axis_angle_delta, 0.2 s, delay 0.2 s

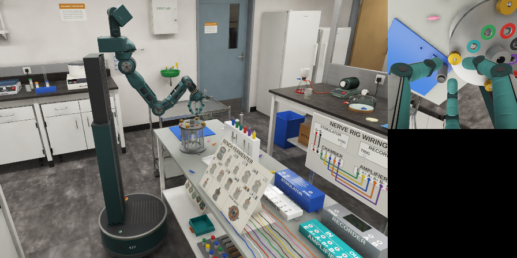R 518 25 243, 0 0 -100, -90 -43 0, 36, tips 0 -26 152, 23 13 152, -23 13 153. Base. Camera 251 -1790 875, 12 92 -38, 99 -14 -2

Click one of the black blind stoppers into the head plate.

position: -2.1 8.2 -4.6; rotation: 0.01 -0.01 1.00 16.9; gripper: 3.6; thumb: 0.0 0.0 -0.1; index: 0.0 0.0 0.0; middle: 0.0 0.0 0.0
base: 0.0 0.0 0.0
